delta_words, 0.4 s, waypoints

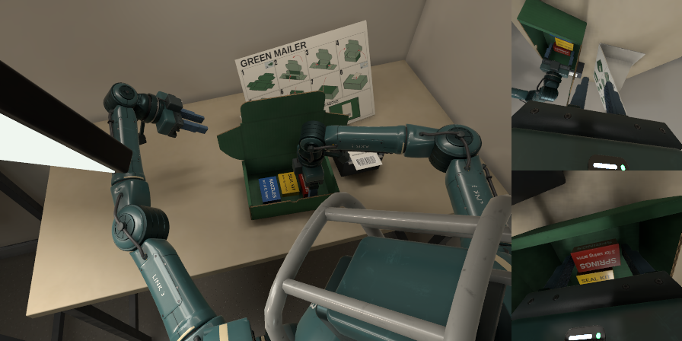R 97 835 534, 0 100 1, 15 1 -99, 87. L -188 649 612, 71 66 23, -32 2 95, 30. Base. Camera 857, -5 82 57, 100 7 0

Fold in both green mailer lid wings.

R down 17 open 3 B500500500
